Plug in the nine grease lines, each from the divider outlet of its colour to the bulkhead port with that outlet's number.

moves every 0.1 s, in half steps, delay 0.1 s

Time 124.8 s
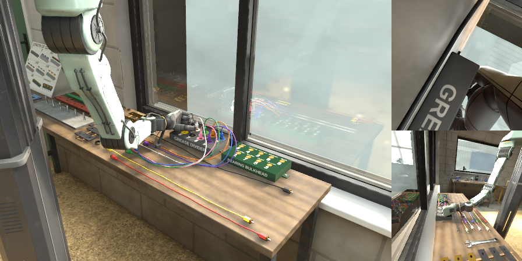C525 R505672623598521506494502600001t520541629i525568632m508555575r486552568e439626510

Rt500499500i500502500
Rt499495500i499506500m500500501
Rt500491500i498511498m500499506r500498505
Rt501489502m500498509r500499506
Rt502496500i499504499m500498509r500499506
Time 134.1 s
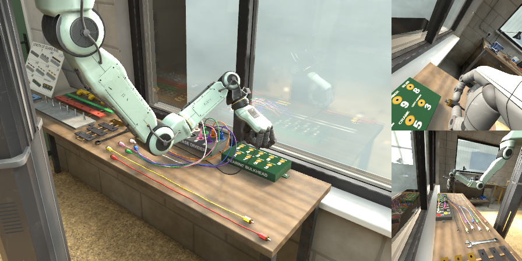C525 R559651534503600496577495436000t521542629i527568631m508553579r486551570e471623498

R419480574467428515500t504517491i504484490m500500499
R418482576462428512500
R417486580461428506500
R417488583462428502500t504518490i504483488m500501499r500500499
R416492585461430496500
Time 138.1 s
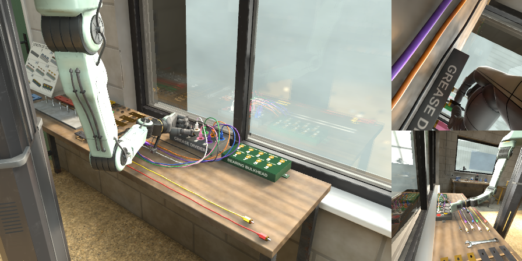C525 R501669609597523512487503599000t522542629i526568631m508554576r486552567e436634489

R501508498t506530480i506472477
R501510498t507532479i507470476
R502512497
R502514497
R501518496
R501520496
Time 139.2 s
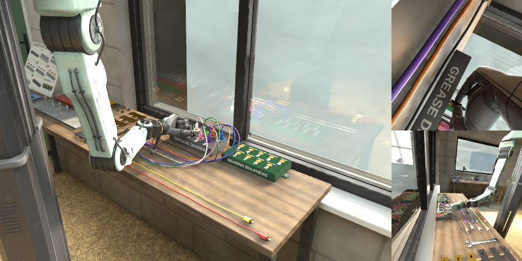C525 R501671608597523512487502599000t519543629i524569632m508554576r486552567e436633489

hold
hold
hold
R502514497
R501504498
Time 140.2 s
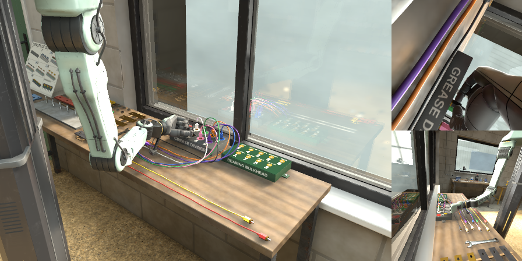C525 R501671608596524512487503599000t520544629i524569632m508554576r486552567e436634488

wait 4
Rt505522486i505476484
R500498500t501507497i501492497
Rt500499500i500501500
hold
Ri500501500
Rt500499500i500501500
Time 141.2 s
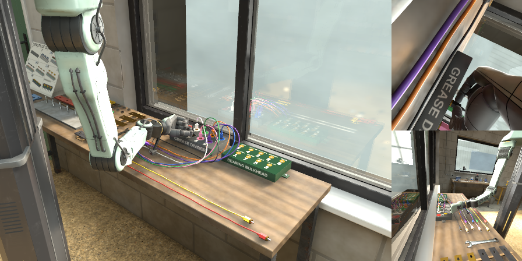C525 R500671608597523512487503599001t520542629i524570632m508554576r486552567e436634489

Rt500496500i500504500
Rt500492500i499508499m500499505r500498504
Rt501492499i499509498m500498508r500499506
Rt501496500i499505499m500499510r500499506
Ri500501499m500500507r500499507
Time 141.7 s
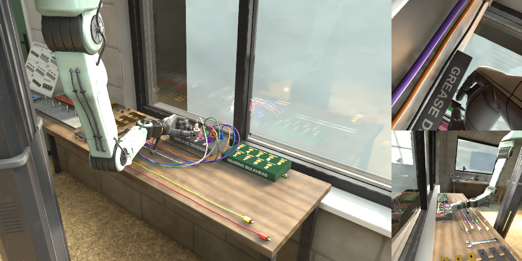C525 R501671608597523512487503599011t521535629i524577631m508553580r486551571e436634489

Rt501501500m500500506
Ri500499500r500498505
R497500500
R493500500r500499502
R481496496500502500500
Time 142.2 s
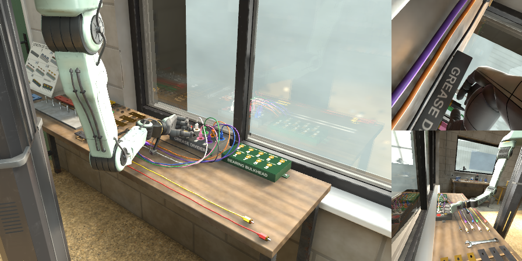C525 R500671608596523512487503599011t522535628i523578631m508552589r486549579e436634489

R467488494500504503500
R454474489503510507500
R451460479503520512500
R464446464504534522500
R480438453506546529500
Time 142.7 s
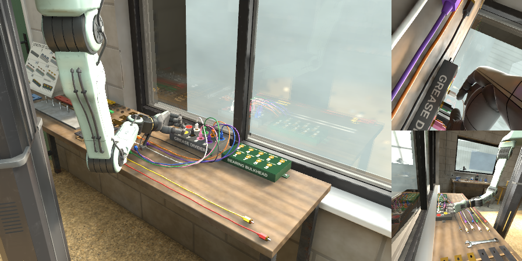C525 R491666605596528505495501600011t522535628i523578631m508552589r486548580e433634487

R497440436510554534500
R516444417513562539500
R532454402518566543500
R540468391522568541500
R547480384526570536500
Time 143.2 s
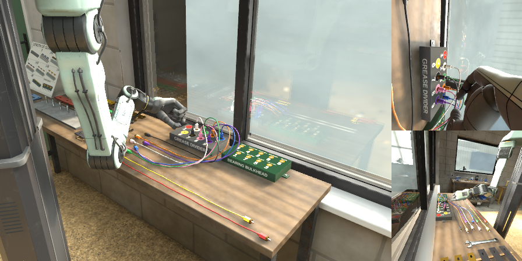C525 R491652584572560466544497590011t522535628i523578631m508552589r486548580e433633491

R551488382528570530500
R553494380528570526500
R553500380531572522500
R552506377531574515500
R552508377530574510500
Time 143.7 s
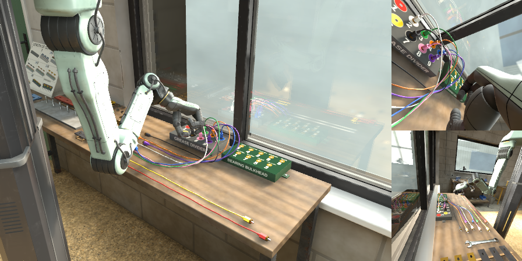C525 R501650555529585456587497550011t522535628i523578631m508552589r486548580e438634485

R554512378530574507500
R554514381529576501500
R553518383527578497500
R550520383525578493500
R549522385521578491500
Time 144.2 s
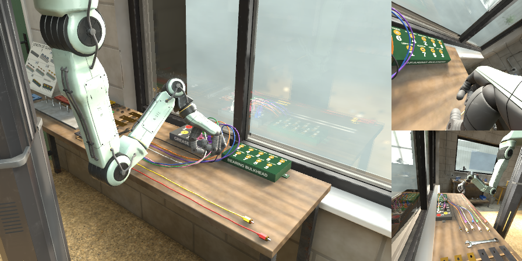C525 R515655520495598480597500474011t522535628i523578631m508552589r486548580e439636475

R549522388519578487500
R549524392516578485500
R548526394515578483500
R546528395511578481500
R545528397510578480500
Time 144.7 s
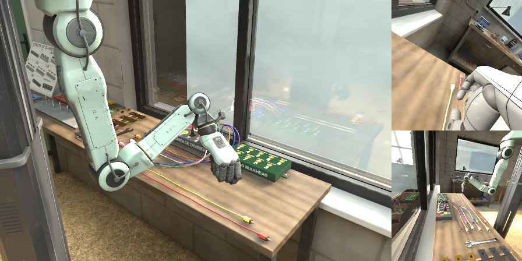C525 R528661491499600504555503417011t522535628i523578631m508552589r486548580e440636470

R547528401508578479500
R547530405504578478500
R543534413499576477500
R542534425499574477500
R536532440498564479500
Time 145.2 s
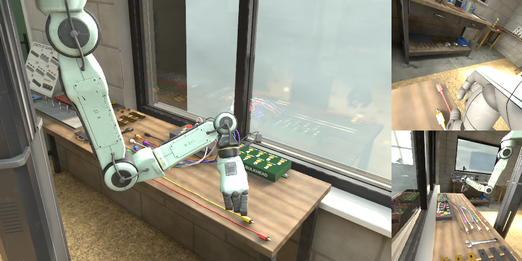C525 R541669466522597503487506401011t522535628i523578631m508552589r486548580e449635470

R528528458496552482500
R517524483495538484500
R509520504495522486500
R500514510497510493500
R499506504500504497500
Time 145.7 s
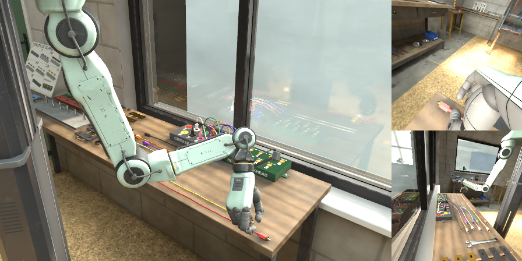C525 R548677457536592489448510415011t522535628i523578631m508552589r486548580e457633471

hold
hold
R513506492495494506500
R525516483491488513500
R526524482491488513500
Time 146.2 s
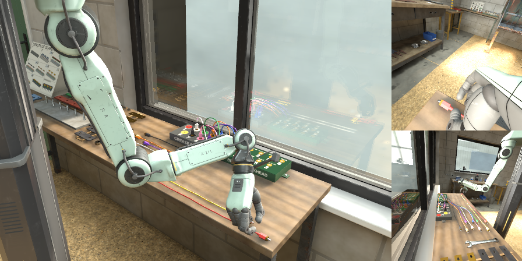C525 R548678457537592487447510416011t522535628i523578631m508552589r486548580e458633472

R518528486493492510500
R510522493
R502516497
R500508500
hold
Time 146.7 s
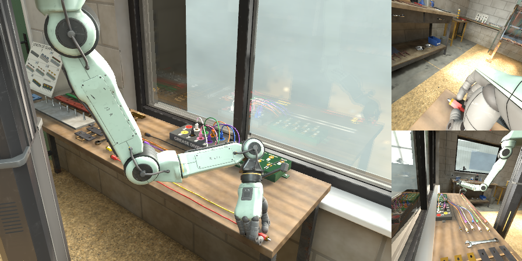C525 R553684453530594484453500412011t522535628i523578631m508552589r486548580e463631472

hold
R500500500t500501501i500498500
Rt500504501i500495500
Rt500504500i501495500
Ri501495500
Rt500502500i501495500
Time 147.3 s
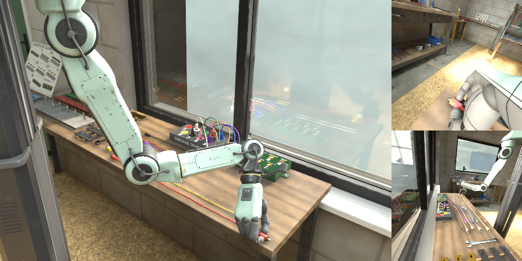C525 R553685453530594484453500412006t522538629i524574631m508552589r486548580e463631472

Ri500495500
Rt500502500i500495500
Rt500499499i500498499
Rt501501498i501497498m500501498r500500498
R500498500m500500497r500500496
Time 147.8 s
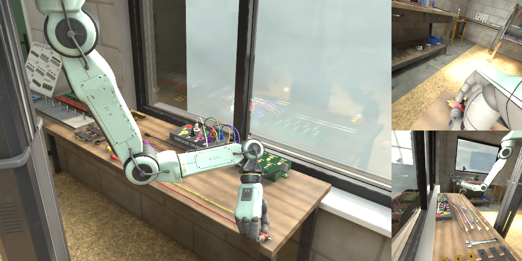C525 R553685453530594484453500412002t522539629i524569632m508552589r486548580e463631472

R500494500t501505498i501496498m500500496
R500488500t500504499m500500496r500500497
R500482500t500505499i500496499m500500496r500501497
R500476500t500504499m500500496r500500497
R500474500t500503499i500497499m500500496r500501497
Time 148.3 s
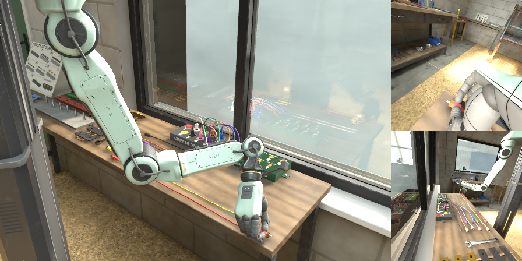C525 R553682453530594484453500412001t523540628i525568630m508552583r486549575e463631472

R500482500r500501497
Rm500501498
Rr500501498
hold
R499498502500498500500t500504499i501496498
R497482508500486500500t500507497i501493496
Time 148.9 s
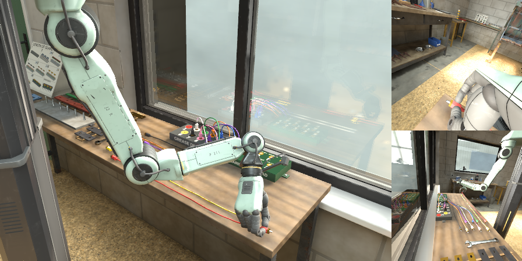C525 R553678453530594484453500412001t522540628i524568631m508553579r486550570e463631472

R493462520498472499500t501509496i502492495m500500499r500500499
R485448534499460502500i502491495m500500498r500501498
R478442551501448506500t501511495i502489494
R469440569502434511500t501512495i502488494m500501498
R461442588501426516500t501513494
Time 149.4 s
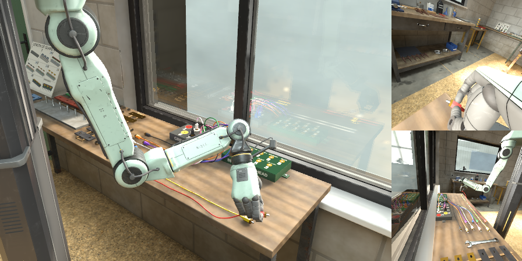C525 R551669459532594491475500403001t522541628i525568631m508553578r486551569e454634472

R457450600499422519500i503487493
R455458606495422521500t502514493m500499501r500500501
R454466610491424523500i502486491m500499502r500499501
R454470615487426525500t502514493i500486491
R454474618482426524500t502515493i499485491r500499501
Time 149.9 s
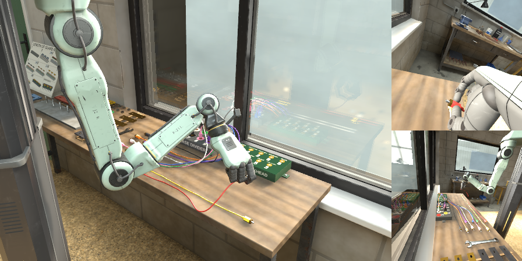C525 R538655488513599506550499413000t522541629i528567631m508553577r486551569e443636471

R453478619479426522500t502516492i500485490
R453482622476428520500
R452484624475430517500i501484489r500501500
R451486625472430512500t503517491i501483489m500500499
R453488626469428509500
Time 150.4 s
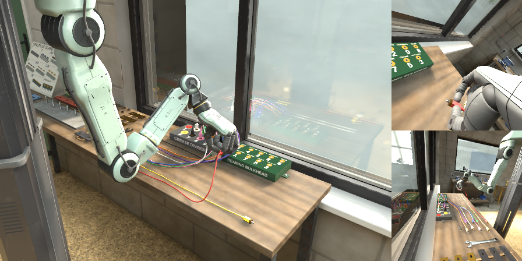C525 R524649520496599485594498465000t522542629i528567632m508553578r486550570e446634480

R453490626466430505500t503518490i502482488r500500499
R453492626467432501500
R453492626469432495500t503519489i504481487m500501499
R453494626470432490500
R454498625469432485500
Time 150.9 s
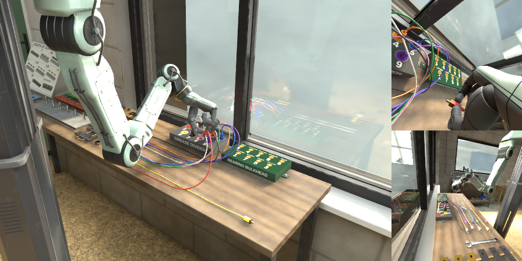C525 R513646550511590458597500524000t522541629i524567631m508553577r486551569e445631495

R457500624471434482500
R458502623475434477500
R459506621477434474500t503520489m500500499r500501499
R460510619481436471500
R463516619485436469500
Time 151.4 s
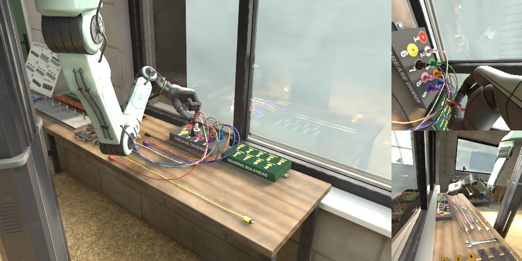C525 R503644583555570454564500576000t523542629i525567632m508554576r486551568e439628505

R467526617487436466500
R472534613491438464500
R480544602496444465500
R489552586501452468500
R499558563500462476500
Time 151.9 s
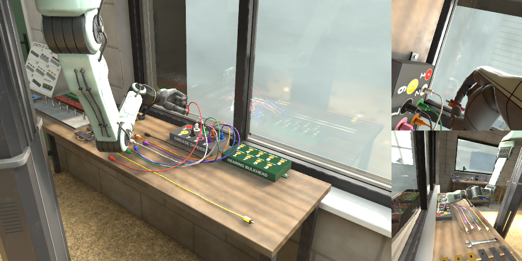C525 R496650619592538492509501600000t523542629i525567632m508554576r486552568e435627508

R507558542502474484500
R508548523503484490500
R506534512502490494500
R504518505t503518490i503482488
Rt502514493i502485491m500500499r500500499
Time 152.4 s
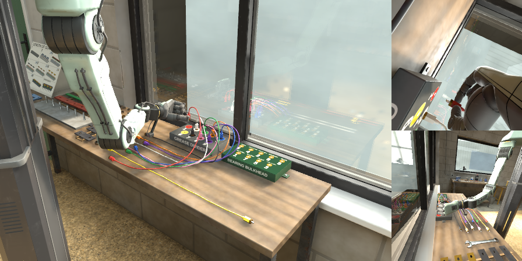C525 R496662630596524511488500599000t523542629i525567632m508554576r486552568e437626510

Rt502509495i502489493
R501500498500498500500i500490494
Rt502509496
Rm500500501
hold
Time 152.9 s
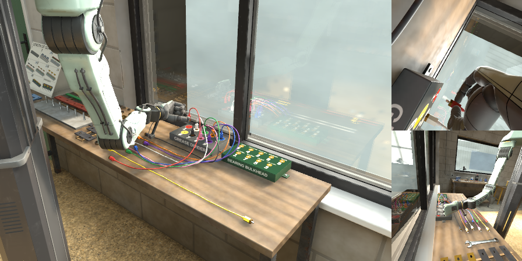C525 R497663631596523513486500599001t523541629i525567631m508554575r486552567e437626510

hold
hold
R500500500
hold
hold
hold
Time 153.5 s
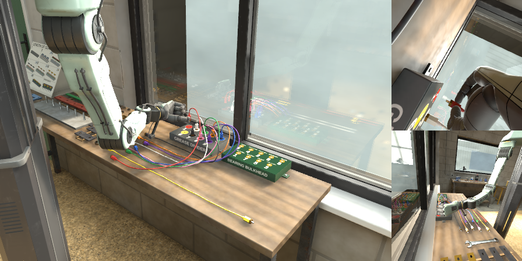C525 R497663631596523513486500599001t523541629i524567631m508554576r486552567e437626510

R500502500
R499512502498502499500
R499522502
R499524502
R499520502
R500516500
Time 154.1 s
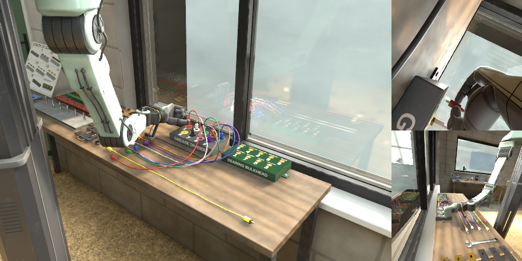C525 R497667631597523512487501599001t523541629i524567631m508554576r486552567e437625512

R500514500
R500512500
R498510499t501511495i502490494r500500501
R498512499t502513494i503488493
Rt503515492i503486491
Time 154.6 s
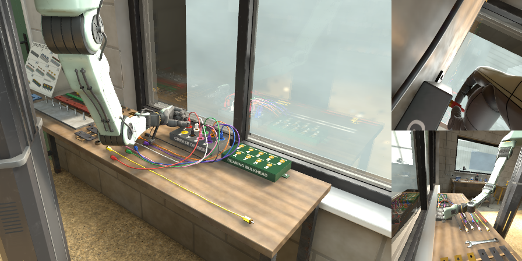C525 R496670631597523512487501599001t522541629i524567631m508554576r486552567e437624513

Rt503517492i503484490
Rt504519490i502482488
R500506497t505520489i503481487
hold
hold
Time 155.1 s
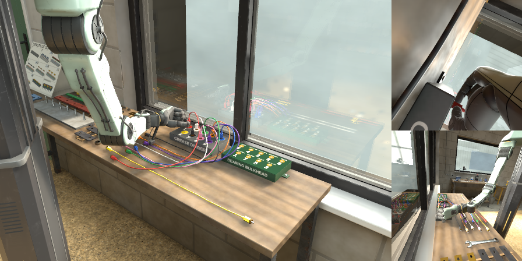C525 R496670631597523512487501599001t521541629i524567631m508554576r486552568e437624513

Rt506529482i506474479
R501506498t507531480i507472477
R501508498t507532479i507470476
R501510498i507470476
R501514498
R501516498
R502518497
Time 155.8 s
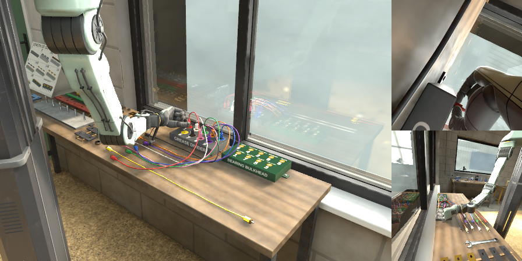C525 R496671631597523512487501599000t521542629i525568632m508554576r486552568e437624514

R501522496
R501524496
R501526496497500500500
R502528494
R501524496
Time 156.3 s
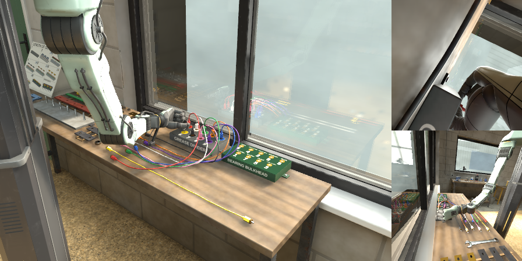C525 R496672631597523512487501599000t520543629i524568632m508554576r486552568e437624514

hold
hold
R502514497
R501504498
R500500500
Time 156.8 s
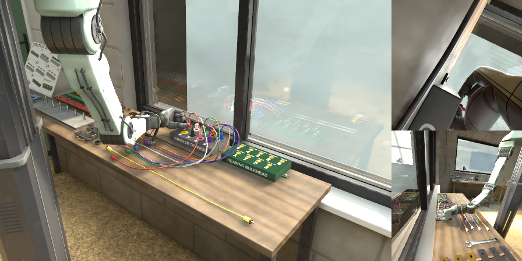C525 R496672631596523513487501599000t520543629i524568632m508554576r486552568e437624514

R500496500
R500494500
Rt506529480i507470476
hold
Rt505531479i507469475
R500498500
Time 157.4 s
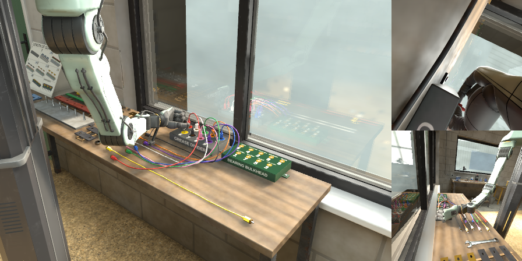C525 R496672631597523512487502599000t521542629i525568632m508554576r486552568e437624513

hold
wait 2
Rt505527482i506473479
Rt502512494i502487493
Rt500499500i500500501
Ri500501500
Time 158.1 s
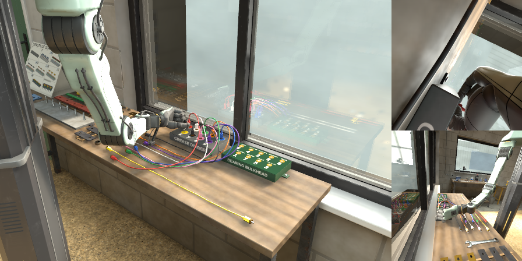C525 R496672631597523512487502599000t521542629i524568632m508554576r486552568e437624513

R502498501t500499500
Ri500502500
Rt500498500i500503500
Rt499494499i499508499m500499503r500499502
Rt500490501i499509498m500498508r500497507
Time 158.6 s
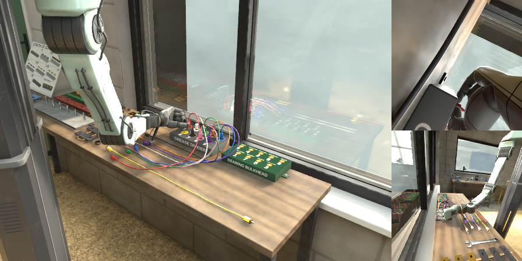C525 R496671631597523512487501599004t522540629i524571632m508554576r486552568e437624514

Rt500491500m500498509r500497508
Rt501497500m500499509r500498508
Rt501502500m500500506r500499505
Rm500501504r500500504
R498500499t500502500i500499500
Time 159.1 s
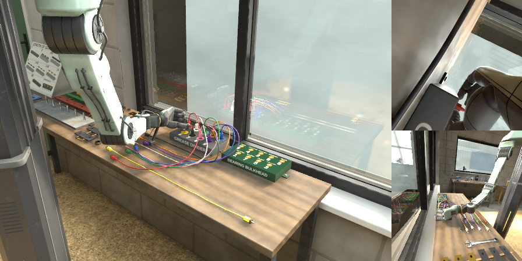C525 R496671631597523512487501599014t522533629i523579631m508552588r486548578e437624514

R494500498
R482498497500502500500m500500501
R469492495502502501500
R455480490503510507500
R449466482502520514500
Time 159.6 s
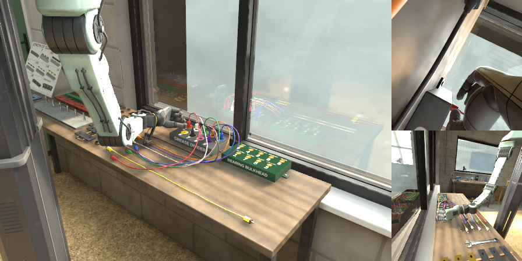C525 R493671630597523512488501599012t522534629i524578631m508553589r486549580e436625513

R457450467507536525500
R476440448510550537500
R496440430514560545500
R515444415516564549500
R529452402521564550500
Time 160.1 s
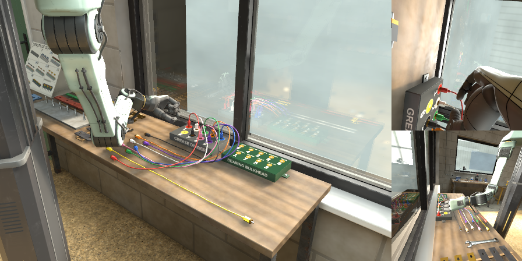C525 R484658615581553477530494595012t522534629i524578631m508553590r486549580e431625512

R538462394526564546500
R543472386529566541500
R547476381532568538500
R549484378534568532500
R552490374534570527500
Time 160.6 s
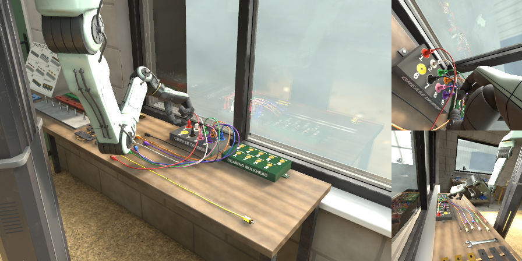C525 R492651587537585463577495564012t522534629i524578631m508553590r486549580e438628505

R553496373535572520500
R553502373534574515500
R553508373533576509500
R553512373532578504500
R552516374528578498500
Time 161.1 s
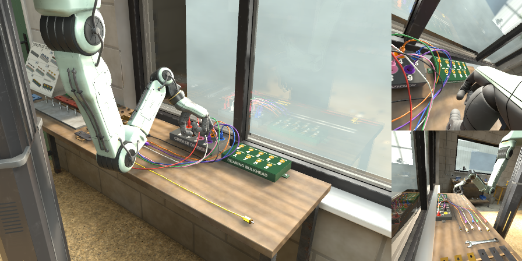C525 R505651551499599488600500494012t522534629i524578631m508553590r486549580e442633488

R551520376526578494500
R549526378523580492500
R551528379520580490500
R551530382517580487500
R550534383513582485500
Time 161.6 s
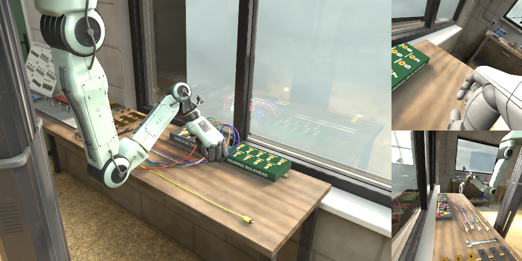C525 R517657522503599511575505435012t522534629i524578631m508553590r486549580e439636474

R549536385509582484500
R548538386507582483500
R546540392506580482500
R544540401505576484500
R536538417501566486500
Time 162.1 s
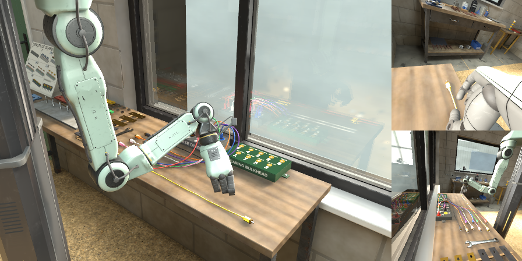C525 R532668489528595510504509401012t522534629i524578631m508553590r486549580e440636470

R528536434499554487500
R517534456498540489500
R508530476496528492500
R503518490496516495500
hold
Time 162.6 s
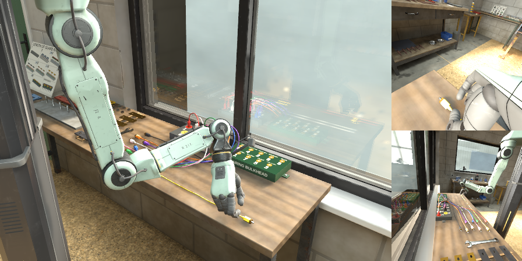C525 R538677475539592496466511407012t522534629i524578631m508553590r486549580e446635471

hold
R511504495496500505500
R519510491491500509500
R524516490490500510500
R524520490491500509500
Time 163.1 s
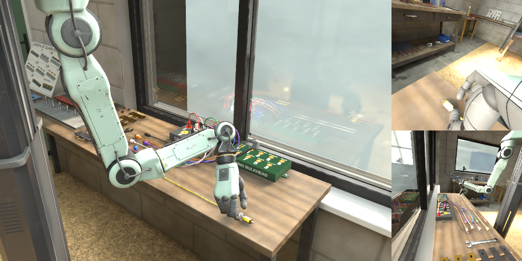C525 R541679474535593492465505407012t522534629i524578631m508553590r486549580e449635473

R517522493494500505500
R509520494
R505516496
R501510498500500500500
R500506500
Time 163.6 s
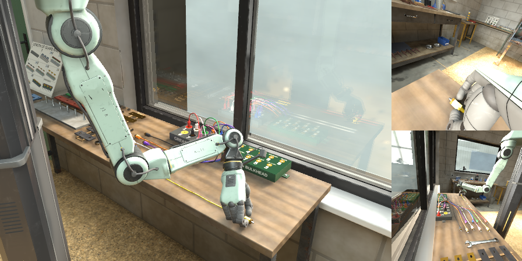C525 R544684472532594488465501406012t522534629i524578631m508553590r486549580e454634475

hold
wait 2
Rt500503500i500496500
Rt500505500i500495500
Ri501495500
Ri501495500
